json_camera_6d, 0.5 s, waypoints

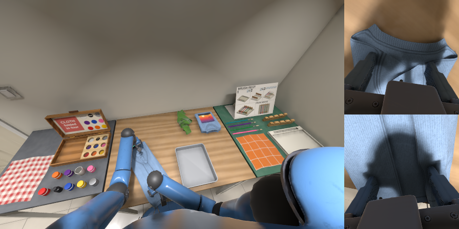R -80 456 705, 0 67 74, 79 -45 41, 90. L -275 272 876, 0 68 74, 80 -44 41, 90. Base. Camera 845, 0 -68 -74
{"right": {"position": [-0.080, 0.456, 0.705], "rotation": [-0.609, -0.587, 0.533, 0.793, -0.453, 0.408], "gripper": 0.090}, "left": {"position": [-0.275, 0.272, 0.876], "rotation": [-0.605, -0.587, 0.538, 0.796, -0.445, 0.411], "gripper": 0.090}, "base": [0.000, 0.000, 0.000]}

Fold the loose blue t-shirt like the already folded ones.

{"right": {"position": [-0.073, 0.468, 0.696], "rotation": [-0.452, -0.657, 0.604, 0.892, -0.329, 0.310], "gripper": 0.090}, "left": {"position": [-0.220, 0.262, 0.889], "rotation": [-0.454, -0.659, 0.600, 0.891, -0.332, 0.310], "gripper": 0.090}, "base": [0.000, 0.000, 0.000]}
